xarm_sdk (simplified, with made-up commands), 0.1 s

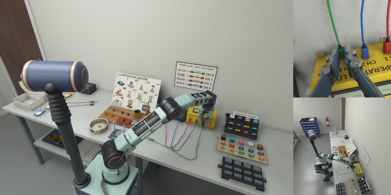R 629 -383 61, 26 0 -97, 0 100 0, 13. Base. Camera -459 -379 909, 79 32 -53, 38 -92 0
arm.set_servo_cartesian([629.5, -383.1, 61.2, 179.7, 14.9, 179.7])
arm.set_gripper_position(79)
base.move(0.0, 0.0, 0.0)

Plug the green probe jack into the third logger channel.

arm.set_servo_cartesian([635.3, -382.5, 61.2, 179.7, 15.1, 179.8])
arm.set_gripper_position(0)
